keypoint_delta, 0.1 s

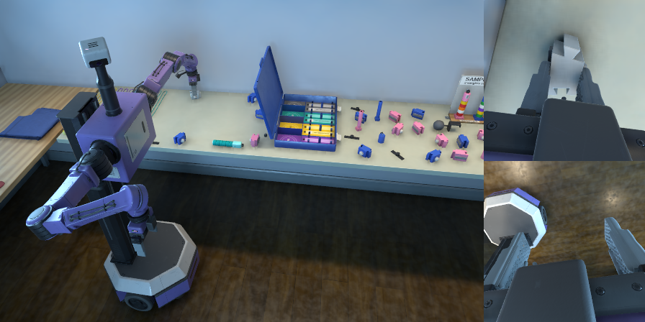R -373 1048 836, 0 100 0, -19 0 -98, 94. L -363 1253 2176, 0 100 0, 13 0 -99, 35. Base. Camera 1298, -3 65 76, 100 5 0

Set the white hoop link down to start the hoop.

L500500500499501510501501490 B500500500
